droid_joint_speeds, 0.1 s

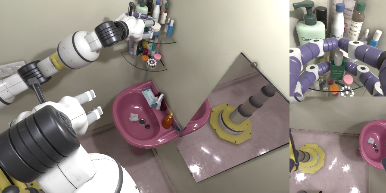R joints 125 40 -49 95 -51 108 -79, 417 -214 1611, 22 53 -82, 95 -30 6, 202, tips 29 -117 235, 29 116 235, -29 116 235, -29 -116 235. L joints 103 -14 -40 41 4 -82 138, 1068 0 1547, 92 17 -34, 21 -97 8, 0, tips 29 12 232, 29 -11 231, -29 -27 235, -29 27 235. Torso joints 627. Camera 356 -546 2171, 47 30 -83, 67 -73 12

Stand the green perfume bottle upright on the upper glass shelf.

[0.00, 0.00, 0.00, 0.00, 0.00, 0.00, 0.00, 0.00, 0.000, 0.000, 0.000, 0.000, 0.000, 0.000, 0.000, 0.000, 0.000, 0.000, 0.000, 0.000, 0.00, 0.00, 0.00, 0.00, 0.00, 0.00, 0.00, 0.94, 0.000, 0.118, 0.011, 0.000, -0.129, 0.021, 0.000, -0.108, 0.020, 0.000, 0.111, 0.021, 0.000]
